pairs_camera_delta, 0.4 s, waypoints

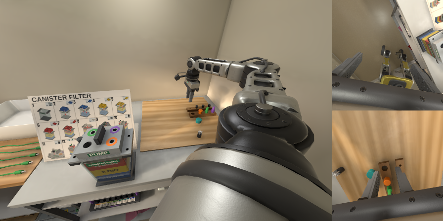R 144 -76 690, 0 79 61, -17 -60 78, 36. L -365 95 21, 0 79 62, 59 -50 64, 110. Base. Head -54 38. Camera 505, 0 -79 -61

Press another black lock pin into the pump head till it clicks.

R: position x=+76 y=+18 z=+82 rotation rx=+0.3 ry=+0.1 rz=-0.1 | L: position x=+0 y=+0 z=+0 | base forward=+0 left=+0 turn_left=+0.0 | head pan=+0.1 tilt=+0.0
